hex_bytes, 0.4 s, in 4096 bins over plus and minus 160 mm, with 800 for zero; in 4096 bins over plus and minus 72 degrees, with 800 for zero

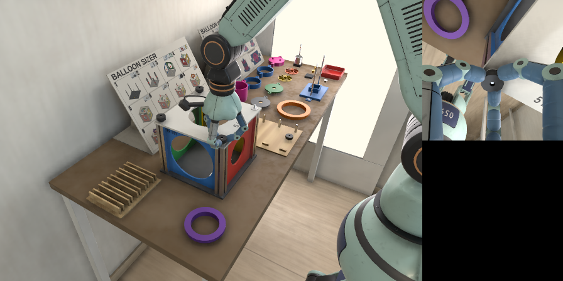R 25 493 646, 0 100 0, 44 0 90, 21, tips 0 -18 132, 17 6 131, -15 11 132. Base. Camera 690, 0 60 80, 100 0 0

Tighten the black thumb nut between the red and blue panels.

80180380A7FF7FD8DAF508008008007F280E7FF7EF7F9800800800800
